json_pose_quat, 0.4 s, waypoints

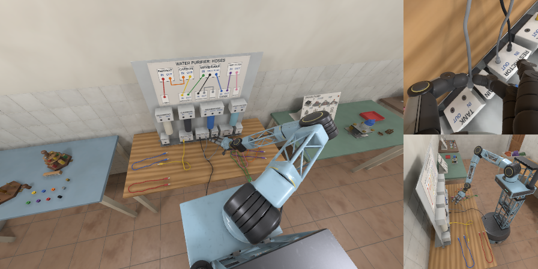R 672 -175 881, 65 27 -71, 45 61 65, 6, tips 0 -17 157, 30 100 175, 0 12 160, -30 94 176. Base. Head -16 50. Camera 14 182 1888, 62 -18 -77, -28 -96 0
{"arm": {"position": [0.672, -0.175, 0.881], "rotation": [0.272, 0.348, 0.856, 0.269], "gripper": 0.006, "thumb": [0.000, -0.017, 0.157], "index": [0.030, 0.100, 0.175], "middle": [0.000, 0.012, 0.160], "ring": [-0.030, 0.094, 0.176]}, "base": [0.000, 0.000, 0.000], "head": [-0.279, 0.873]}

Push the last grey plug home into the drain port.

{"arm": {"position": [0.711, -0.172, 0.878], "rotation": [0.149, 0.179, 0.928, 0.290], "gripper": 0.000, "thumb": [0.000, -0.001, 0.148], "middle": [0.000, -0.015, 0.140], "ring": [-0.030, 0.095, 0.176]}}
